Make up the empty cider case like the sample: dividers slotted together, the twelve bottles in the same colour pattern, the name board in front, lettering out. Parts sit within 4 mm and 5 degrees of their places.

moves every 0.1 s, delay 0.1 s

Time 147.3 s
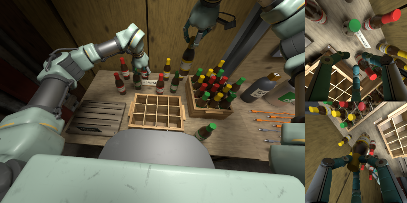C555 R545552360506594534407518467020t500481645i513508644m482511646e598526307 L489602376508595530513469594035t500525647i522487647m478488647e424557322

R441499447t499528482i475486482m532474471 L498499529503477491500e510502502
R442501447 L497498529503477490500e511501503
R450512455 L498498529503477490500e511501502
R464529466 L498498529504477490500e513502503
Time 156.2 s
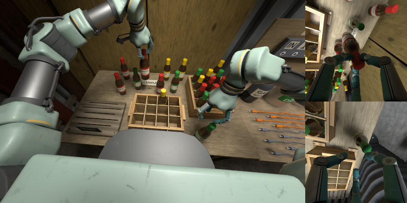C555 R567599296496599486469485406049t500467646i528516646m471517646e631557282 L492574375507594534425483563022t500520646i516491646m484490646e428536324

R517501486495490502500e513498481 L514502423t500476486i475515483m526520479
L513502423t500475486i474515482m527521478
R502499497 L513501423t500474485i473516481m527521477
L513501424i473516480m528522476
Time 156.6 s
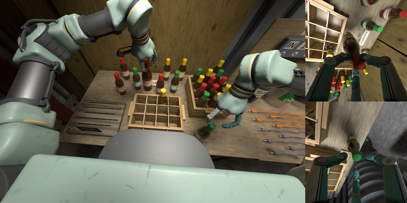C555 R572599292495598480480479404049t500467646i528516646m471517646e636557274 L496575351506594534425483563022t500520646i515491645m484490646e424536323

L513501429t500473483i472517479m529523475
L512501436
L510500448
L507499460t500472483i471517478m530524473
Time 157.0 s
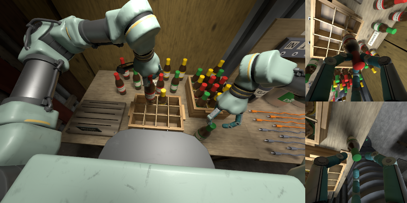C555 R573600292495598480480479404049t500467646i528516646m471517646e636556274 L500576330506594534424483563021t500520646i515491645m484490645e429535324

L503499475
Lt500471482i470518477m531524472
hold
hold
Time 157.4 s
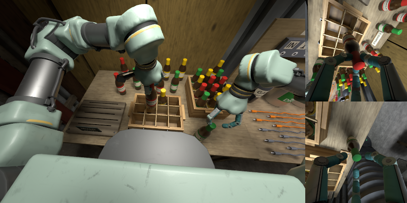C555 R572600292495598480480479404049t500467646i528516646m471517646e636556274 L502577322507594533424483563021t500520646i515491645m484490645e433535325

L500497498
L500497498i471517478
hold
hold
R498499498
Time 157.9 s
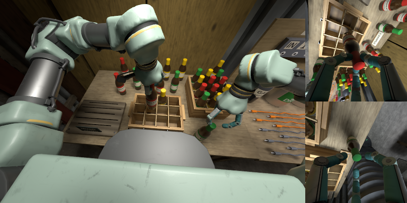C555 R572600292495598480480479404049t500467646i528516646m471517646e636556274 L502577322507594533424483563021t500520646i515491645m484490645e433535325

hold
hold
Lt499471482i472517479m531525471
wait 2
L497503498499500500500
L495509498497500500500
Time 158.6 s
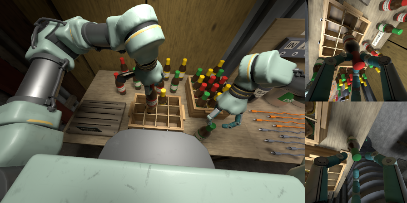C555 R572600292495598480480479404049t500467646i528516646m471517646e636557274 L502577322507594533424483563021t500520646i515491645m484491645e433535325

L495513498
L496513498t499471482i472517480
L498512498
L499513498
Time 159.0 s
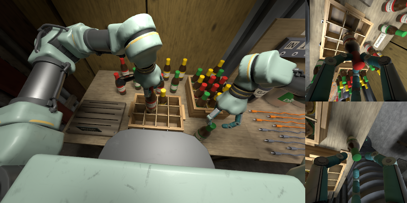C555 R572600292495598480480479404049t500467646i528516646m471517646e636557274 L501581322507595530424485564021t500520646i515491645m484491645e432538325

R499498499 L499517498
L499523499t499471482i473516481m531526470
L499530499500500500500
L499536499e496524500
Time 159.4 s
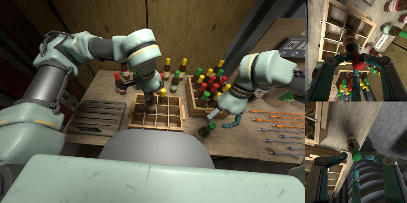C555 R572600292495598480480479404049t500467646i528516646m471517646e636556274 L501588322506595530424485564021t500520646i515491646m484491645e432543325

L499539499e498521499
L499540499e495521499
L499534498
L498527498
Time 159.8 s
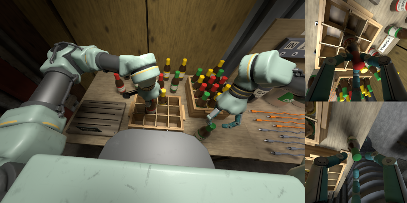C555 R572600292495598480480479404049t500467646i528516646m471517646e636557274 L501601322506595530425485564021t500520646i515491646m484491645e431550325

L498515498t499471482i474517482e497509499
Le499503499
L499500499
hold
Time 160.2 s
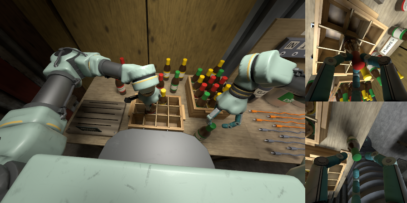C555 R572600292495598480480479404049t500467646i528516646m471517646e636556274 L501607322506595530425485564021t500520646i515491646m484491645e431554325

Lt499471483i475516483
hold
Lt499472482i476516483m530526471
Lt499472483m530525472
L498498499
Lt499472482m531526470
Lt499472482
Lt499471483i476516484
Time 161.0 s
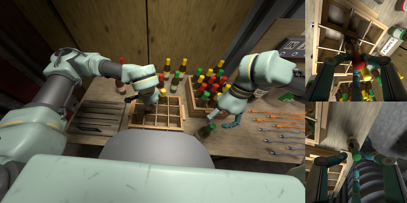C555 R572600292495598480480479404049t500467646i528516646m471517646e636557274 L501607322506595530424485564021t500520646i515491646m484491645e430554325

Lt499471482
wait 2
R497510496 L499497497
R496521494500501500500 L499498495
R496528492
R497527493 L499500496
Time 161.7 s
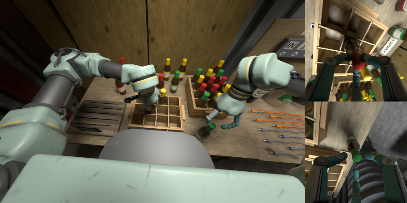C555 R572602291495598480479479404049t500467646i528516646m471517646e636558274 L501607321506595530424485564021t500520646i515491646m484491645e430554325

R498519494 L499500498t499471482i477516484m531526469
L499501499t499471482
Lt499471482
Lt499471482
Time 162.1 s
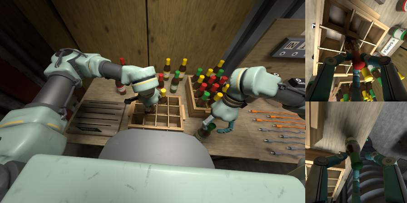C555 R571610290495598479479479405049t500467646i528516646m471517646e636564272 L501608321506595530425485564021t500520646i515491646m484491645e431555325

Lt499471482
Lt499471482
Lt499471482
L499497498t499471482i477516485
Lt499471482
Lt499471482i478516485m531527469
Lt499471482
Lt499471482
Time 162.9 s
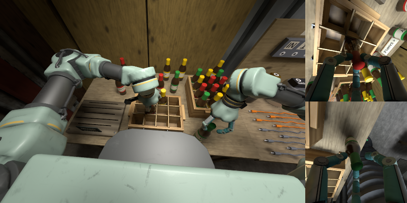C555 R571610290495598480479479405049t500467646i528516646m471517646e636564272 L501608321506595530425485564021t500520646i516491646m484492645e431555325

Lt499471482
Lt499471482
Lt499471482
Lt499471482
Rt500503500i497498500m503498500 L499500499t499477487i483512489m527519478
Rt500511500i491494500m510495500 L499504499t500492496i494504497m509508494
Ri491494500m510495500 L499507499t500501500i501500500m499500500
Rt500511500i490494500m510494500 L498503498t500502500i502499500m498499500
Rt500503499i495497498m505497498 L497496497t500502500i503498500m498499500
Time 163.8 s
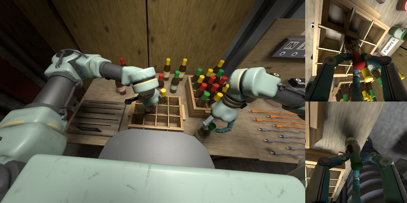C555 R571610290495598480479479405034t500476646i522512646m478513647e636564272 L501609321507595531424485564024t500522646i516491646m483491645e431555325

Rt500512495i484491492m516491492 L497484495t500503500i504497501m498499500
Rt500522488i474485482m526485482 L497474492t500511500i511493500m491494500
Rt500528483i468482475m532481475 L497468489m489493500
Rt500524486i471484479m529483478 L496465489i508495500m489493500
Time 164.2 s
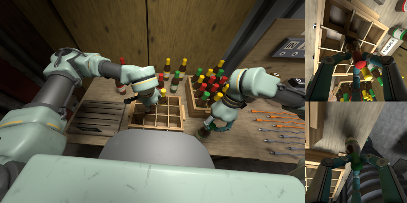C555 R571610290495598480479479405021t500481645i516509645m483510645e636564272 L500606320506595530425485564035t500527646i521488646m478488646e431553325

Rt500518491i478488486m523486485 L490465495499500501500t500501500m495497500
Rt500517491i479488486 L483467505498501501500m500500501
L470477522496502502500
R498495500 L460488537494503502500
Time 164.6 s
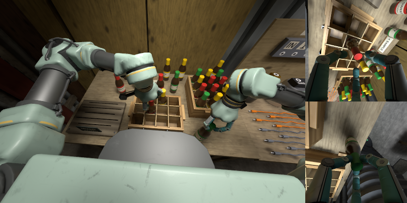C555 R571610290495598480479479405021t500482645i515509645m483510645e636564272 L498595319506595530425485564052t500533646i528484646m469482646e429546325

R498482500 L452497549493503502500
R498465499501500499500 L449502553492503502500
R499445499t500520489i475486483m526485482 L448505554492503502500
R498431499502500499500t500523487i472484480m529483479 L449507553493503502500
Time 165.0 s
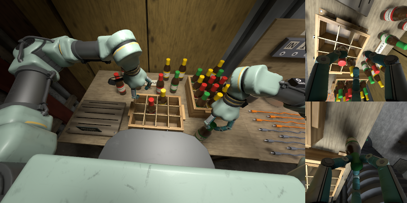C555 R571607290495598480479479405021t500481645i515509645m483510645e636561273 L485593332505597522427488567051t500533646i528483646m471483647e413544319

R493427500t500526484i470483476m532481475e495439512 L451507551493503502500e479502488
R486430501501500500500e490433512 L454506549494503502500e482498491
R472440504501500500500t500525485e480432520 L454505549494503502500
R456452507e468441532 L453505550494504502500
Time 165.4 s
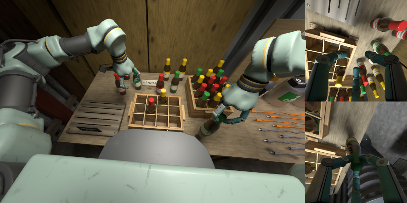C555 R570586290496598482479481404020t500482645i515508644m484509645e635544276 L470596348503599513430493571050t500533646i528483646m471483647e403545314

R441466510e454455546 L451504552493504502500
R431480512e444469554 L450504553493504502500
R426492514 L454504548494503502500
R425498514 L462503540495503502500
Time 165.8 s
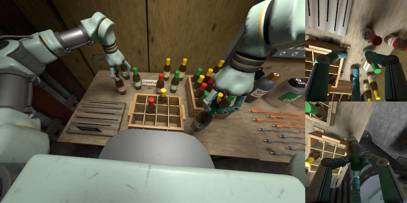C555 R554573293496598482479482404020t500482645i515508644m483509645e623527288 L455597365501600505433497574050t500533646i528483646m471483647e402543314

R425500514501500500500 L474501527
R425500513 L485499514498501501500
R425500513
R424500513
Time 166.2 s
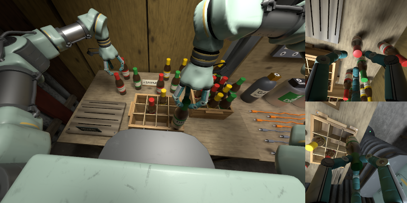C555 R531574298497598482479482404020t500482645i515508644m483509645e602522304 L445598375500600500435500576050t500533646i528483646m471483647e406541315

R425501513
R425501514
R429501513e431508516
R435500512e436508511
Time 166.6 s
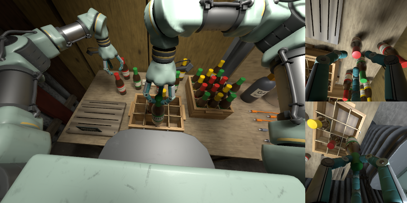C555 R507575302497598482479482404020t500482645i515508644m484509645e578521313 L445598376500600500435500576050t500533646i528483646m471483647e407541316

R446499510
R458499508
R473498505
R486498502
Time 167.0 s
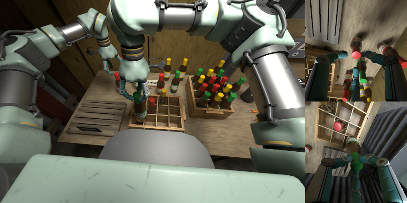C555 R488575306497598482479482404020t500482645i515508644m484509645e559523315 L445598376500600500435500576050t500533646i528483646m471483647e407541315

hold
hold
hold
hold
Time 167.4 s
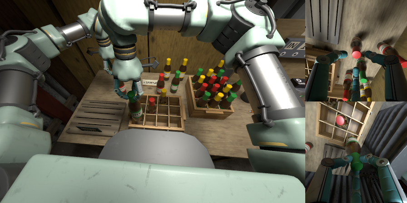C555 R484575307497598483479483404020t500482645i515508644m484509645e556523315 L445598376500600500435500576050t500533646i528483646m471483647e407541316

hold
hold
R502497498 L502498498
R503497498 L503498498
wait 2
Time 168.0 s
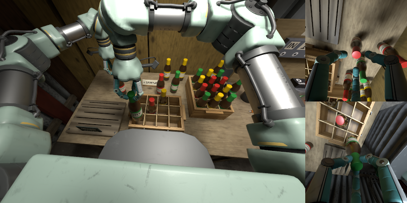C555 R484575307497598483479483404020t500482645i515508644m484509645e556523315 L445598376500600500435500576050t500533646i528483646m471483647e407541316

Ri470483478m531481476
R501498499
hold
R501500499 L501501499
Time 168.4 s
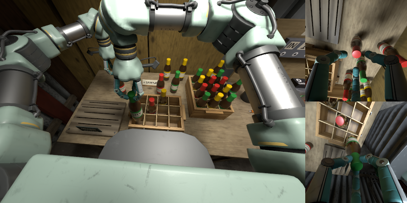C555 R484575307497598483479483404020t500482645i515508644m483509645e556523315 L445598376500600500435500576050t500533646i528483646m471483647e407541316

R501510498500500501500 L502511499
R501519497500500502500 L503522500
R501522497 L502529500
R501520498 L502528500501500500500
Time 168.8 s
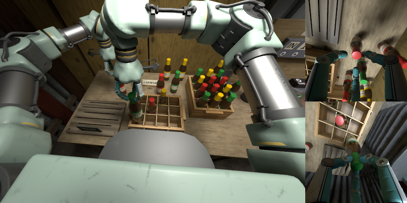C555 R484578307496598483479482404020t500482645i515508645m483509645e556526316 L445601376500600500435500576050t500533646i528483646m471483647e408543316

R501521499501500501500 L501519499
R500524498
R501531498
R501536498
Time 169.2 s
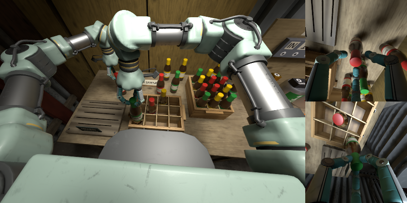C555 R484586307495598483479482404020t500481645i515508645m483509645e557532317 L446609376500600500435500576050t500533646i528483646m471483647e408547316

R501540499 L501499498
R501540499
R501535499
R501527498
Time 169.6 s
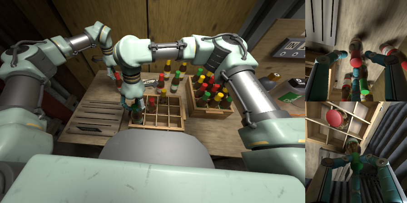C555 R484599307495598483479483404020t500481645i515508645m483509645e557542319 L446609376500600500435500576050t500533646i528483646m471483647e407547316

R501517498
R501509498
R501503499
R501501499
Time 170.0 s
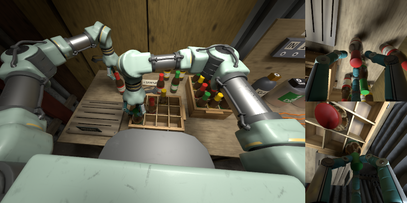C555 R484607306495598483479483404020t500481645i515508645m483509645e557549319 L446609376500600500435500576050t500533646i528483646m471483647e407547316

hold
hold
R501499499i472484479m530482477 Lm501501500
R501506499t500512494i485492492m516490491 Lt500492501i493504501m509505500
R501510499t500499500i500500501m500500501 Lt500489501i490506501m511506500
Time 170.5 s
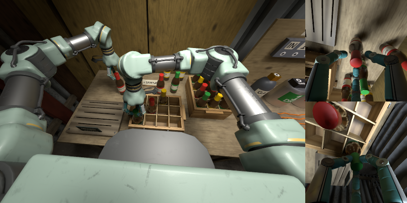C555 R484608307495598484479483404020t500482645i515508645m483509645e557549319 L446609376500600500435500576050t500533646i528483646m471483647e407547316

R501505498t500498500i501500500m499501500 Lt500488500i490506500m511506500
R502497499t500497500i502501500m498501500 Lt500496499i495503498m505503498
R502485500t500497500i503501499m498501499e500492501 Lt500487494i483510491m517510491
R502475502t500492501i508505501m494503500e501486500 Lt500477488i472516482m528516481
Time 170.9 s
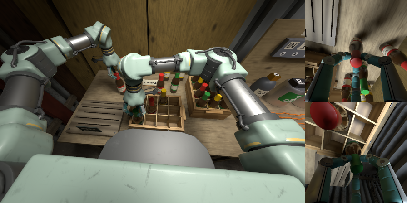C555 R484609307495599484479483404026t500479645i517509645m480511646e557550319 L446609376500600501435500576027t500522647i519489647m482489647e407547316

R503470503t500492501i509505501m493505500 Lt500475486i470517479m529517479
R504467504m493504501 Lt500480491i476514485m523513486
R509467510500502500500t500497501i504503501m497502501 Lt500481490
R515467518501504499500 Li476515485
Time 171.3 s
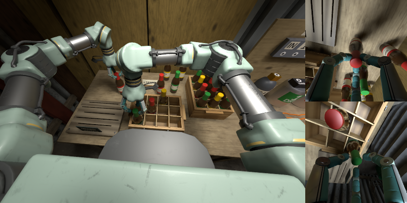C555 R484601308495598484479483404042t500471646i525514646m474515646e558544319 L446609376500600500435500576020t500519645i516490645m486492644e408548316

R527476532501508498500 Lm523513485
R538487543502511497500 L501495499
R546497551503513497500i501500500 L501483499
R549502555503514497500 L502467499
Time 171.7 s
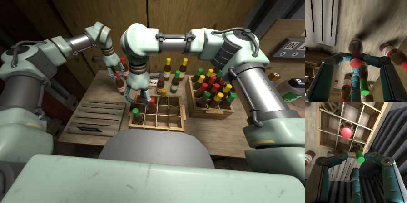C555 R491593317495599485472484405045t500470647i526515646m473516647e564537318 L446609376500600500435500576020t500519645i516490645m486492645e408548316

R550504556504514497500 L502448498t500480489i474516482m524514483
R550505555504515497500 L502434497t500477487i471518479m527516480
R550506554504515497500 L505427494t500474485i468520475m530517477
R550505554504515497500 L511427491t500473484i467520473m532518475
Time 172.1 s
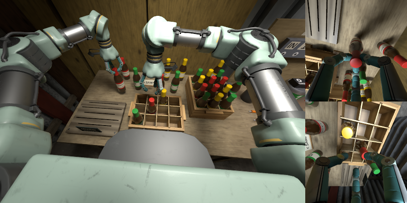C555 R506594334496599489458488410046t500469647i527515647m473515647e574538317 L446598376500600501435500576020t500519645i516490645m486492645e407540315

R549505555504515498500 L523436484
R549505555504514498500 L536448476
R550505555504515498500 L547465469
R550504555504515498500 L555479463
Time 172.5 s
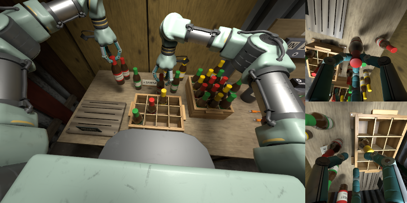C555 R521596353497600493443493418046t500469647i527515647m473515647e581540316 L451577373500600501435499576020t500518645i516490645m486492645e410528315

R549503555504515498500 L559491461
R548503553504514498500 L560497460
R541503545504512498500 L560500460
R533503536504510499500 L560500460
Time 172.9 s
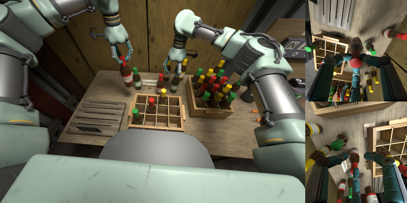C555 R536598371498600497430496428046t500469647i527515647m473515647e580542316 L468573361500600501435499576020t500518645i516490645m486492645e415525316

R521501522503506499500 L560500459e534509514
L559500460
L555500463
L549500467
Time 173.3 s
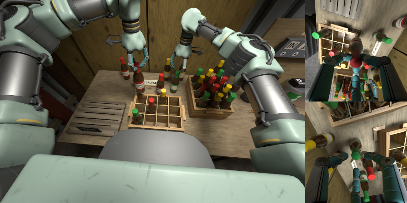C555 R545599381499600499424499435046t500469647i527515647m473515647e576544317 L487574349500600501435499576020t500518645i516490645m486492645e424527320

L539500473
L529499479
L517498487
hold
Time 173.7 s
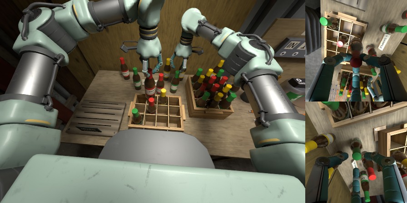C555 R545599381500600500424500435046t500469647i527515647m473515647e576544317 L501575340499600501435499576020t500518645i516490645m486492645e434529323

Li468521473m531517476
hold
hold
hold
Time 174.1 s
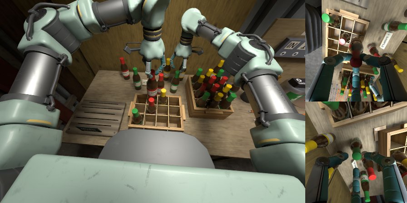C555 R545599381500600500424500435046t500469647i527515647m473515647e576544317 L503575339500600500435499576020t500519645i516491645m486492645e436529323

hold
R499498497
hold
hold
hold
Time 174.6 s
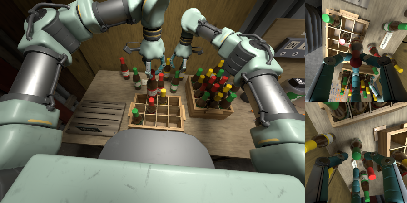C555 R545599381500600500424500435046t500469647i527515647m473515647e576544317 L503575339500600500435500576020t500519645i516491645m486492645e436529323

R500498498
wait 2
R500509497 L499509499
R500520497 L499519499
R500528497 L499524499
R500528498 L500521499
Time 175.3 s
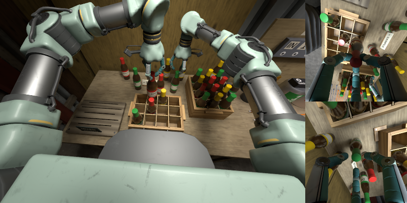C555 R545603381500600500424500435046t500469647i527515647m473515647e576545317 L503578339500600500435500576020t500519645i516491645m486492645e436531324

R500518498 L500520499
R500509497 L500524499
L500530498
L500536498
